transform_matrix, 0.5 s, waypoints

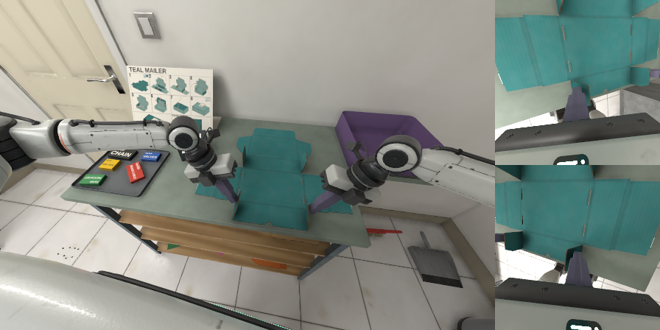R 434 -115 55, -3 35 -94, 9 -93 -35, 0. L 411 133 56, 4 -35 -93, 9 -93 36, 0. Base. Head 14 47. Camera 147 19 514, 66 16 -73, 24 -97 0
right matrix: 0.995 0.094 -0.035 0.434 0.100 -0.932 0.347 -0.115 0.000 -0.349 -0.937 0.055; gripper: 0.000
left matrix: 0.995 0.092 0.037 0.411 0.099 -0.930 -0.354 0.133 0.002 0.356 -0.935 0.056; gripper: 0.000
base: 0.000 0.000 0.000
head: 0.244 0.820

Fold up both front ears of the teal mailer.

right matrix: 0.995 0.098 -0.022 0.431 0.101 -0.973 0.205 -0.068 -0.001 -0.207 -0.978 0.017
left matrix: 0.995 0.095 0.027 0.415 0.099 -0.973 -0.208 0.085 0.007 0.209 -0.978 0.018
